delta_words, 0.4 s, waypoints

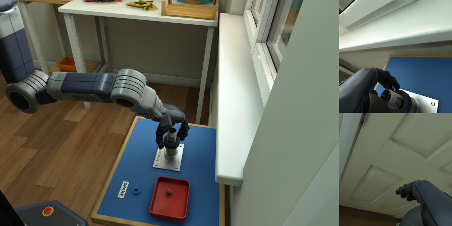R -170 300 -14, 0 100 0, 87 0 -49, 96, tips 15 -12 123, 21 106 124, 4 106 125, -13 107 122, -28 104 102. L 22 495 496, 0 100 -1, -80 0 -60, 55, tips 15 -12 125, 24 -81 125, 6 -82 126, -10 -40 66, -21 -39 59. Base. Camera 1325, 2 62 78, 100 -3 0

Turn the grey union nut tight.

R right 0 L near 1 ccw 45 open 1t499500500i500501500m499500500r500499499l500500500 B500500500
